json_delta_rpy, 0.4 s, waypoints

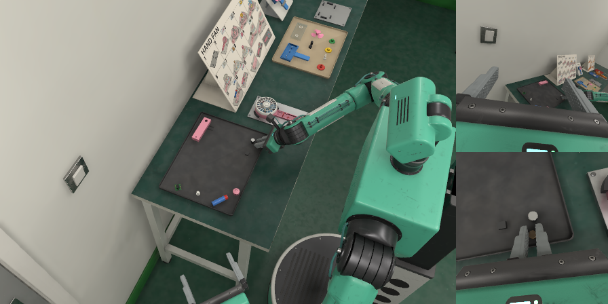R 507 -268 26, 65 -3 -76, -4 -100 0, 13. L 417 418 475, 73 -68 -7, -67 -73 13, 110. Base. Camera 252 718 1526, 20 -50 -84, -92 -38 1

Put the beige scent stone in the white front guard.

{"right": {"position": {"x": 4.7, "y": -20.3, "z": 64.0}, "rotation": {"roll": -0.1, "pitch": 0.2, "yaw": -1.0}, "grip": 0.11}, "left": {"rotation": {"roll": 0.0, "pitch": -0.1, "yaw": 0.0}}, "base": {"forward": 0.1, "left": 0.0, "turn_left": 0.0}}
